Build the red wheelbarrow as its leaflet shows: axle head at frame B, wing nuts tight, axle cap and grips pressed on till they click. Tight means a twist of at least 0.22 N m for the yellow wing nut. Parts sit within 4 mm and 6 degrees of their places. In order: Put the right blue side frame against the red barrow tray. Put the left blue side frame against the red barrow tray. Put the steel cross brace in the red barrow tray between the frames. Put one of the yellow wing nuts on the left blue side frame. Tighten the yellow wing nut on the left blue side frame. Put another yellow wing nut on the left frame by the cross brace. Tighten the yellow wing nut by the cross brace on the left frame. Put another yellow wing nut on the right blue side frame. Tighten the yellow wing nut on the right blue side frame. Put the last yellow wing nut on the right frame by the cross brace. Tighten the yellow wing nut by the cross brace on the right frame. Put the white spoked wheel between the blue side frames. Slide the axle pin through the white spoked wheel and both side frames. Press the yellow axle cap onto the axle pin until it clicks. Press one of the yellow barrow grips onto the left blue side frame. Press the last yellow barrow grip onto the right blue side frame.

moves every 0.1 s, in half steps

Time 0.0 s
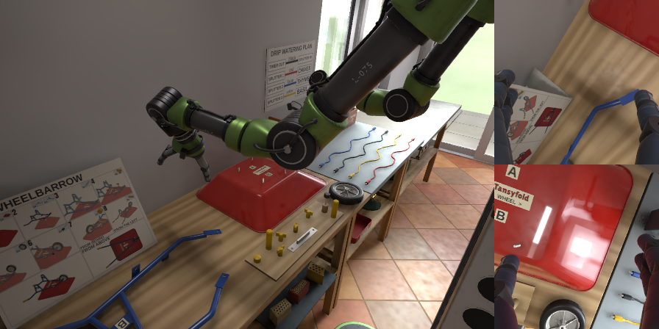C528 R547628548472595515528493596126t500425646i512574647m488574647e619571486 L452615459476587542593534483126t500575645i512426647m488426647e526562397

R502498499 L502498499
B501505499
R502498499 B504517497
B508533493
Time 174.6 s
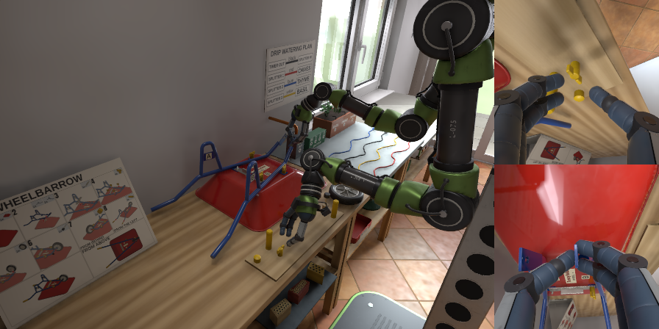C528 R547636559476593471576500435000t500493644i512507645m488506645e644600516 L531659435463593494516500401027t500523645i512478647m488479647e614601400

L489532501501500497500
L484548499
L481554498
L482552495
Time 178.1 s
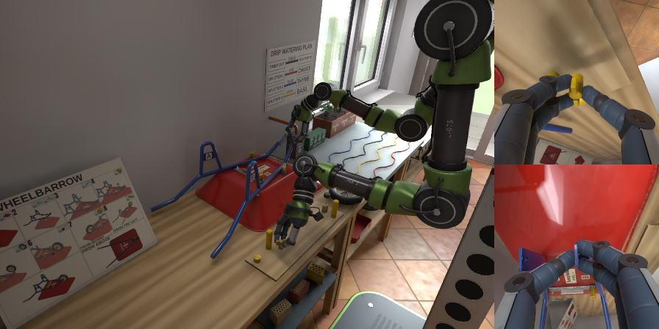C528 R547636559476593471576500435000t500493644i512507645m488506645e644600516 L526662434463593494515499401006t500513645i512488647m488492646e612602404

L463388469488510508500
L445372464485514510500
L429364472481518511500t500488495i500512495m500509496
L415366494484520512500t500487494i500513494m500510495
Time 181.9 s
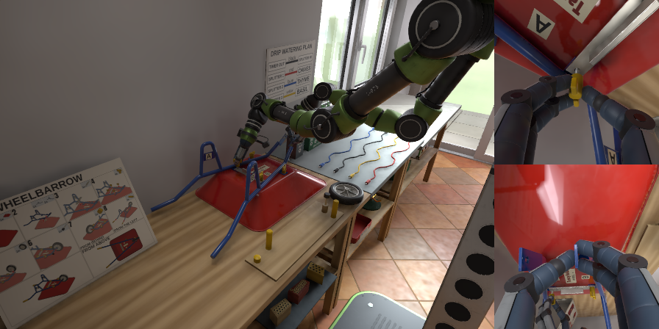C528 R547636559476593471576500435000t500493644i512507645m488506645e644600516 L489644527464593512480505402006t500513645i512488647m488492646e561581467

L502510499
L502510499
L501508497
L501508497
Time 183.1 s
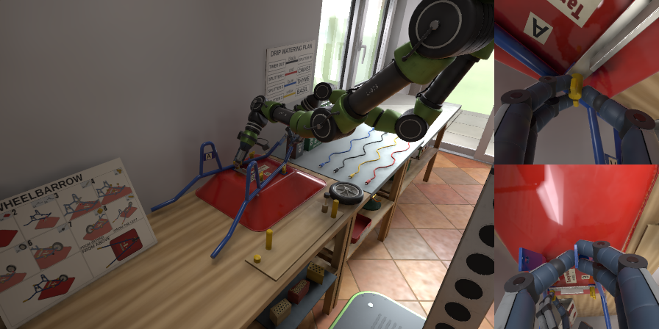C528 R547636559476593471576500435000t500493644i512507645m488506645e644600516 L489646527464593512480505402005t500512644i512488647m488492646e561580467

L501502497498516501500
L499502498500544500500
L498502496500572500500
L498502496500590500500
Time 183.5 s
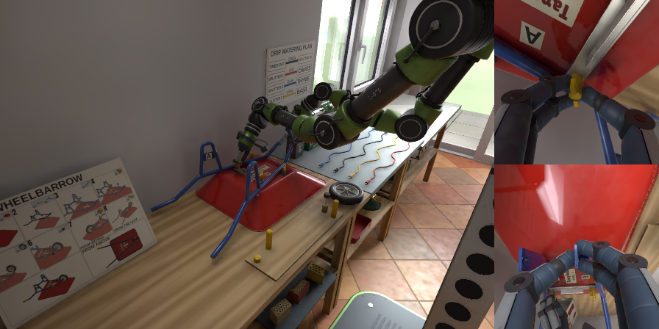C528 R547636559476593471576500435000t500493644i512507645m488506645e644600516 L489646527468593520459505409005t500512644i512488647m488492646e563584463

L497502495500596500500
L498502496499600503500
L496502497501600502500
L496502497501600502500
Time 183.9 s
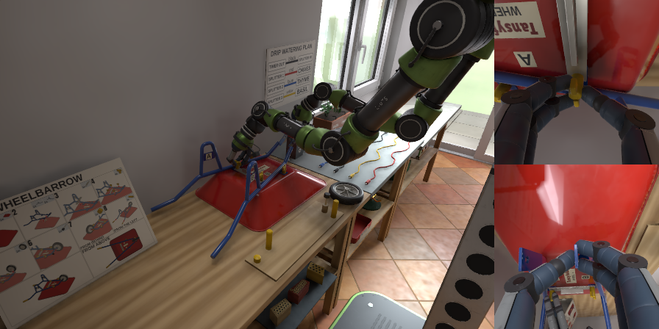C528 R547636559476593471576500435000t500493644i512507645m488506645e644600516 L488646527483593533419505442005t500512644i512488647m488492646e567591453

L496502497501584502500
L499502498501556502500
hold
L502500499501512502500
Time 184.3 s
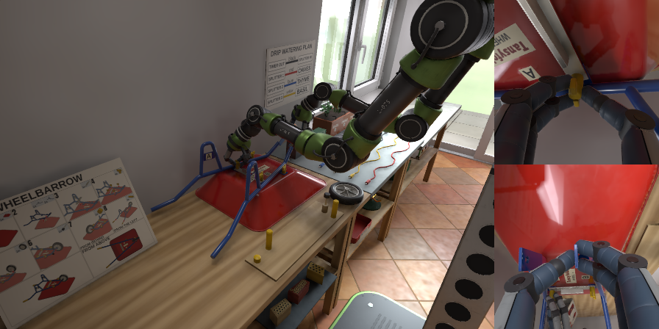C528 R547636559476593471576500435000t500493644i512507645m488506645e644600516 L488646527493593537405505469005t500512644i512488647m488492646e567593448

hold
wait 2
Lt500493497i500508497m500505498
L502500499497500499500t500499500i500501500m500501500
L502498499493500499500t500501500i500499500m500498500
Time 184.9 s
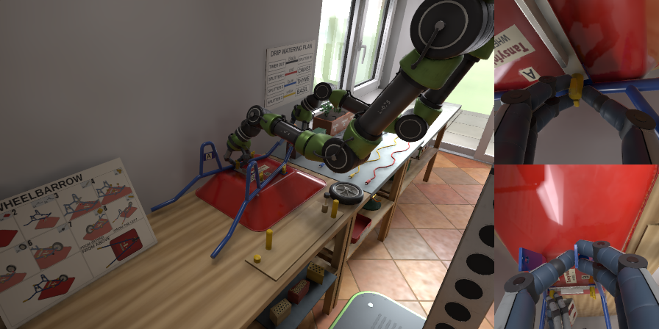C528 R547636559476593471576500435000t500493644i512507645m488506645e644600516 L488646527493593537405505470006t500513645i512488647m488492646e567594448

L500498500488500497500t500503500i500497500m500497500
L503496501483500497500t500504500i500496500m500496500
L506496504480500496500t500508500i500491500m500488500
L509494505480502496500t500516501i500484500m500479500
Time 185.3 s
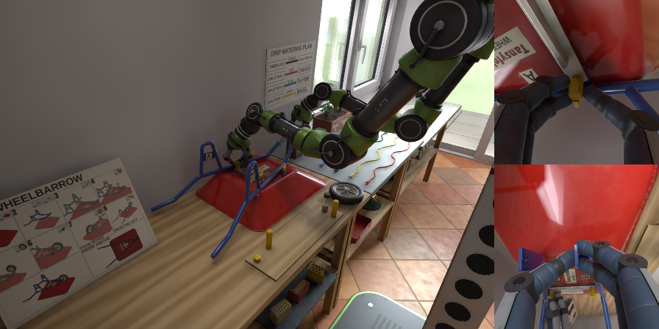C528 R547636559476593471576500435000t500493644i512507645m488506645e644600516 L489646527494595529405504470016t500518645i512483647m488487646e566592451

L509494505480502496500t500523500i500478499m500475500
L509494505480502496500t500522500i500478499m500476500
L509494505480500496500
L509494505480500496500t500507500i500492500
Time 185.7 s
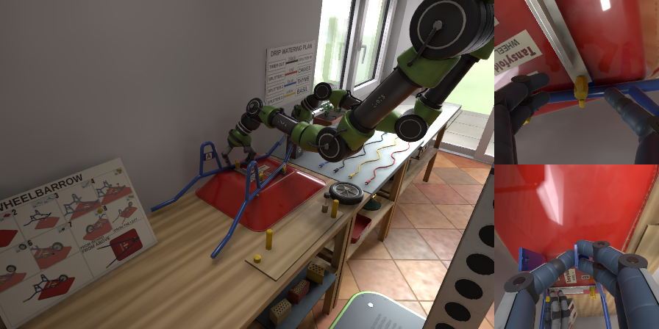C528 R547636559476593471576500435000t500493644i512507645m488506645e644600516 L490646528497598519405503470064t500542645i512460646m488461647e564589455

L508494503479500497500
L509494505480500496500
L508496503480500496500
L508496503480500496500
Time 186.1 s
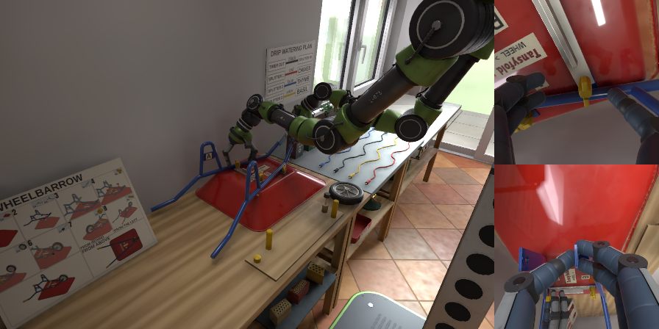C528 R547636559476593471576500435000t500493644i512507645m488506645e644600516 L491645528498600509405501470069t500544645i512457647m488457646e562585460

L510496502480500496500
L509496505
L510498502
L510498502
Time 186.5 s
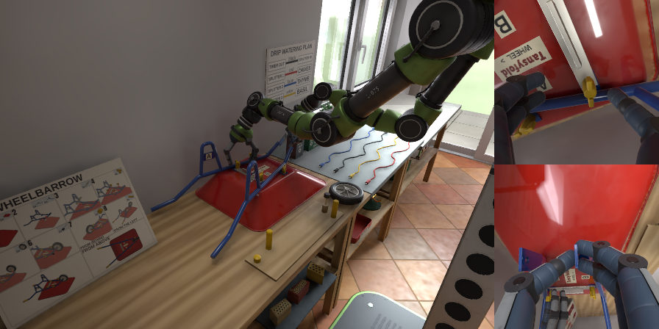C528 R547636559476593471576500435000t500493644i512507645m488506645e644600516 L492645529500600500405500470069t500544645i512457647m488457646e560582464

L509500500
L509500500
L509500500
L507498501
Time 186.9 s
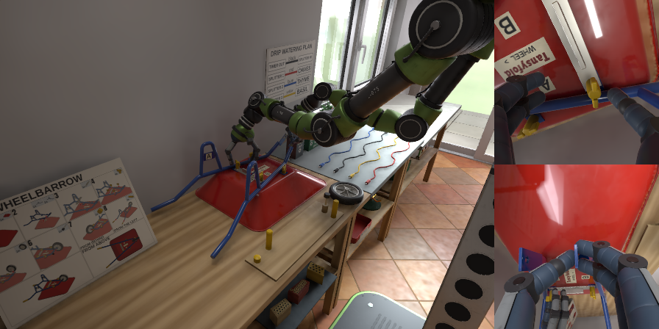C528 R547636559476593471576500435000t500493644i512507645m488506645e644600516 L494645529500600500405500470069t500544645i512457647m488457646e561582464

hold
hold
hold
L502500514
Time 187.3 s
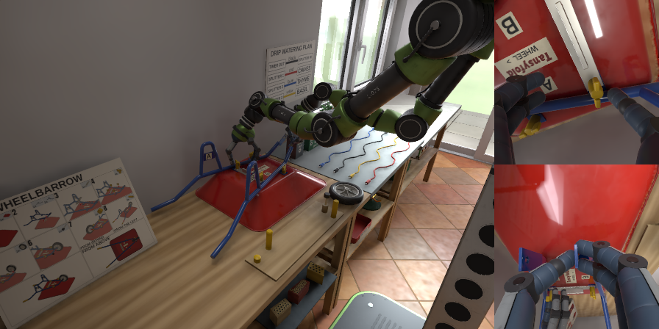C528 R547636559476593471576500435000t500493644i512507645m488506645e644600516 L494645529500600500405500470069t500544645i512457647m488457646e561582464

L507500528
L515500537
L525498534
L535498523
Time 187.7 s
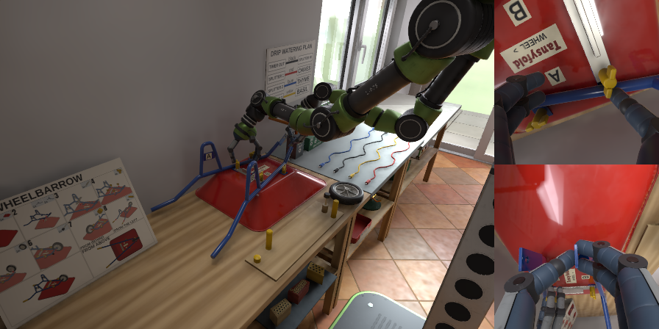C528 R547636559476593471576500435000t500493644i512507645m488506645e644600516 L496645534500600500405500470072t500546645i512457647m488457646e561580468

L543498511
L546500494500502500500
L543500479t500496500
L532500465
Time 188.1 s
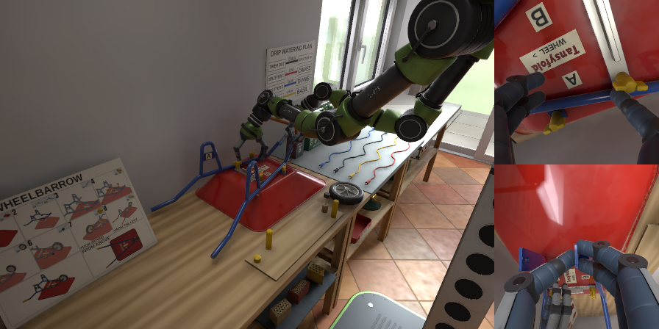C528 R547636559476593471576500435000t500493644i512507645m488506645e644600516 L502645534500600500404500471072t500546645i512457647m488457646e565582466

L519500456t500495500
L499500452
L483500455
L468502466
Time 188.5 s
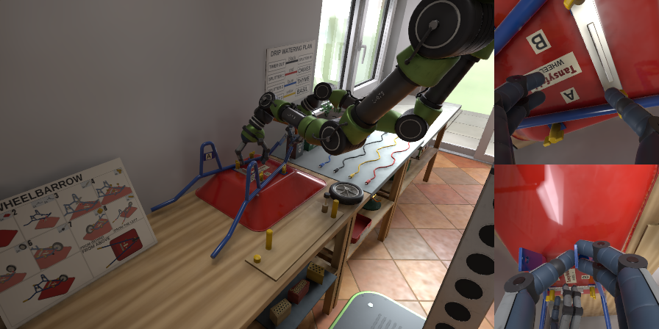C528 R547636559476593471576500435000t500493644i512507645m488506645e644600516 L503645528500600500404500471066t500540645i512457647m488457646e567587461

L457500480t500502500
L457500498t500504500
L459500515
L468498531t500506501
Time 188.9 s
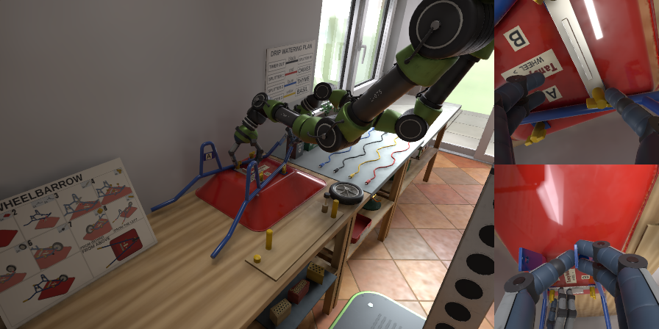C528 R547636559476593471576500435000t500493644i512507645m488506645e644600516 L496645527500600500405500470067t500541645i512457647m488457646e564585462

L481498540
L501498544t500505500
L518498542t500503500
L533498531
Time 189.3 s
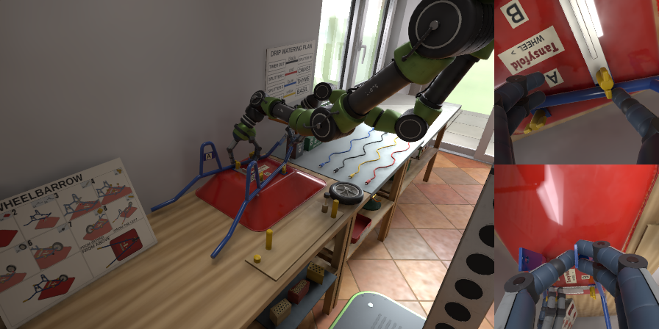C528 R547636559476593471576500435000t500493644i512507645m488506645e644600516 L495645533500600500405500470073t500548646i512457647m488457646e561580468

L540498519t500499500
L545500501t500497500
L544500486t500495500
L536500469t500494500
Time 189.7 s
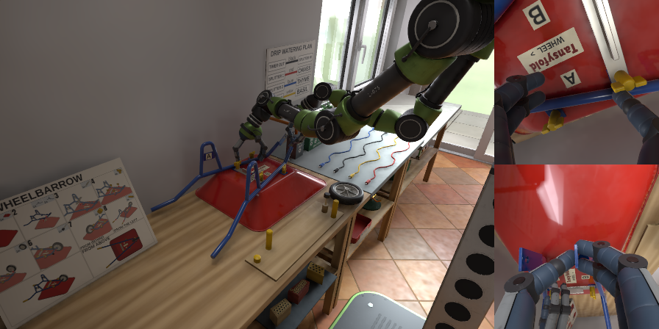C528 R547636559476593471576500435000t500493644i512507645m488506645e644600516 L502645535500600500404500471074t500549646i512457647m488457646e564582467

L525500459t500493500
L509502449t500494499
L490502452
L474502459t500499500
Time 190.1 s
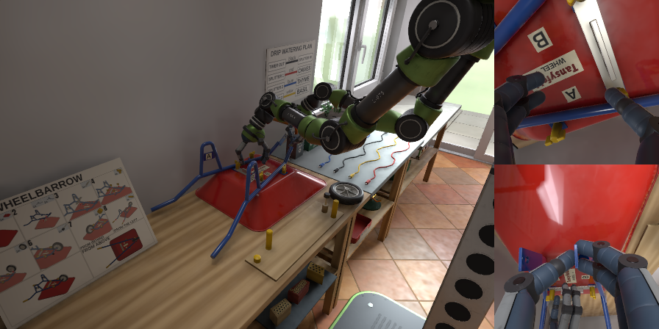C528 R547636559476593471576500435000t500493644i512507645m488506645e644600516 L503645528500600500404500471066t500540645i512457647m488457646e567587461

L463500473
L457500489t500503500
L457500507t500505500
L463498524t500506500
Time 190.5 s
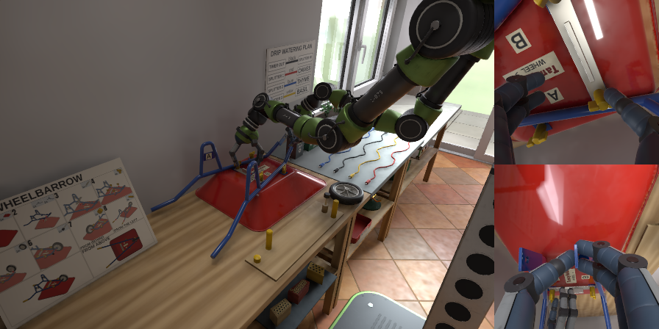C528 R547636559476593471576500435000t500493644i512507645m488506645e644600516 L497645527500600500405500470066t500540645i512457647m488457646e564586461

L475498536t500506501
L492498544t500505501
L510498544t500504500
L526498536t500502500
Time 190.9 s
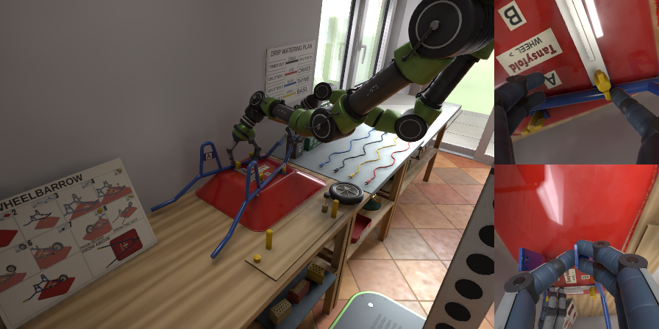C528 R547636559476593471576500435000t500493644i512507645m488506645e644600516 L495645533500600500405500470073t500547646i512457647m488457646e561580467

L536498525
L544500508t500498500
L546500494t500496500
L540500477t500494500
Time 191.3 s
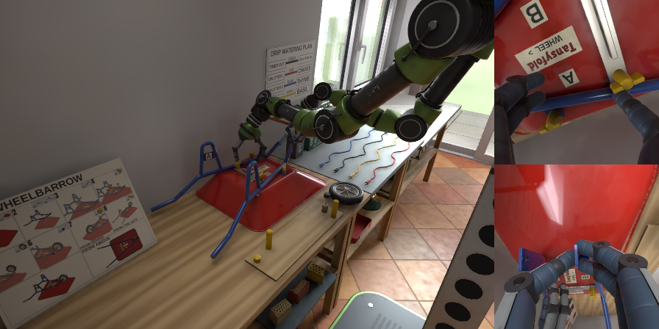C528 R547636559476593471576500435000t500493644i512507645m488506645e644600516 L501645535500600500404500470075t500549645i512457647m488457646e564581468

L532500465t500493500
L516502455t500493500
L501502451
L481500456t500498500
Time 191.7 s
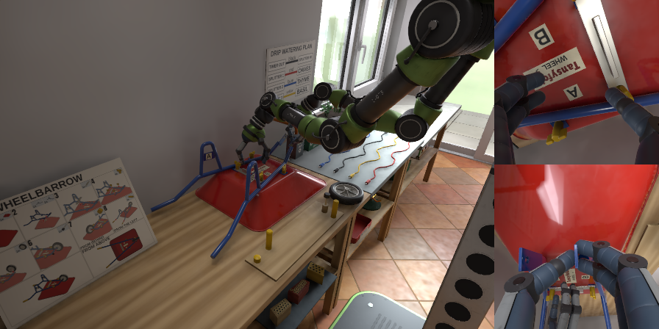C528 R547636559476593471576500435000t500493644i512507645m488506645e644600516 L504645529500600500404500471066t500541645i512457647m488457646e567586462

L468500465
L458500482t500502500
L454500497t500504500
L459500517t500505500
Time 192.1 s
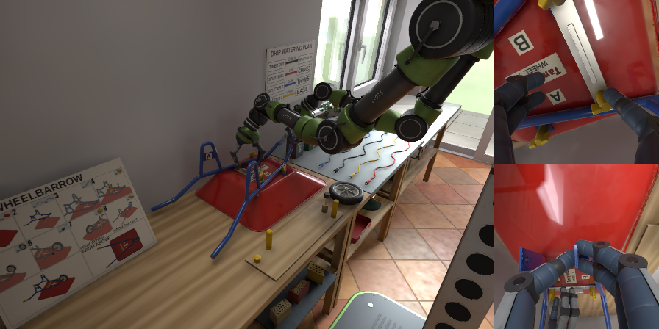C528 R547636559476593471576500435000t500493644i512507645m488506645e644600516 L498646527500600500404500470065t500540645i512457647m488457646e565586461

L468498531t500506500
L484498541t500506500
L499498545t500505500
L517498541t500503500
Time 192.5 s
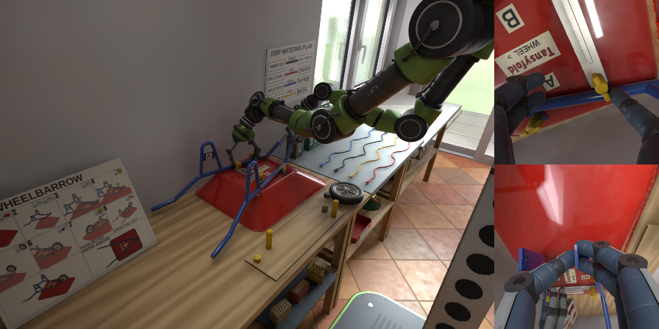C528 R547636559476593471576500435000t500493644i512507645m488506645e644600516 L495646531500600500405500470072t500546645i512457647m488457646e561581466

L531498532
L543500515t500499500
L547498502t500497500
L544500486t500495500
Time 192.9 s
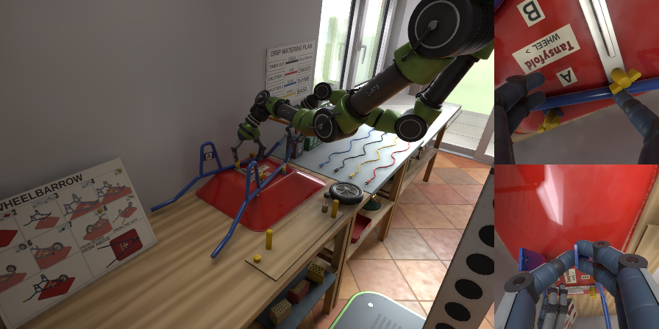C528 R547636559476593471576500435000t500493644i512507645m488506645e644600516 L500645535500600500405500470075t500550645i512457647m488457646e563581468

L537500471
L522500458t500493501
L509502449t500494501
L488502452
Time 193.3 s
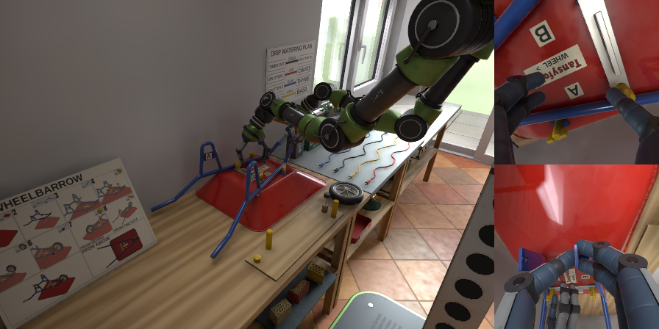C528 R547636559476593471576500435000t500493644i512507645m488506645e644600516 L504645530500600500404500471067t500541646i512457647m488457646e567586463

L475502461t500499500
L465500477t500501500
L464500489t500503500
L467500500t500505500
